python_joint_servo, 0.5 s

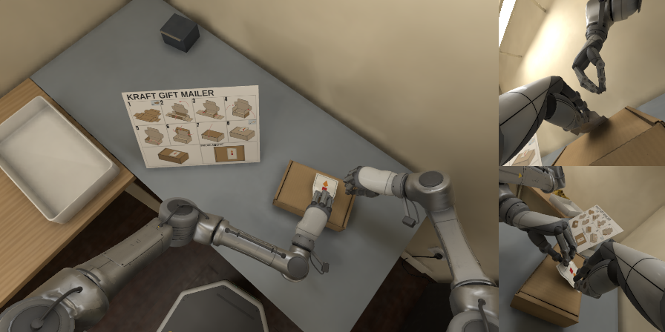R joints 74 41 -100 50 -19 59 77, 715 -136 161, -1 17 -99, -5 98 17, 0, tips 18 44 134, 25 55 135, 6 54 135, -11 55 132. L joints 46 10 -72 90 133 89 -92, 660 -81 130, 81 11 -57, -57 -5 -82, 0, tips 18 -46 134, 25 -57 135, 7 -58 134, -11 -52 131. Torso joints 836. Base. Camera 350 -13 1026, 30 20 -93, 52 -86 -2
right.servo_j([1.287, 0.724, -1.747, 0.877, -0.334, 1.024, 1.352])
right.gripper.move(0.000)
right.move_thumb(0.018, 0.044, 0.134)
right.move_index(0.025, 0.055, 0.135)
right.move_middle(0.006, 0.054, 0.135)
right.move_ring(-0.011, 0.055, 0.132)
left.servo_j([0.794, 0.167, -1.256, 1.574, 2.324, 1.558, -1.612])
left.gripper.move(0.000)
left.move_thumb(0.018, -0.046, 0.134)
left.move_index(0.025, -0.057, 0.135)
left.move_middle(0.007, -0.058, 0.134)
left.move_ring(-0.011, -0.052, 0.131)
torso.move(0.836)
base.move(0.000, 0.000, 0.000)

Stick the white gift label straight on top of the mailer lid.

right.servo_j([1.303, 0.447, -1.860, 0.606, -0.393, 1.045, 1.375])
right.move_thumb(0.018, 0.047, 0.134)
right.move_index(0.025, 0.053, 0.135)
right.move_middle(0.006, 0.053, 0.135)
left.servo_j([0.762, 0.144, -1.281, 1.534, 2.288, 1.554, -1.579])
left.move_thumb(0.013, -0.056, 0.130)
left.move_index(0.024, -0.049, 0.132)
left.move_middle(0.007, -0.055, 0.133)
left.move_ring(-0.011, -0.053, 0.131)
base.move(0.000, 0.000, -0.001)
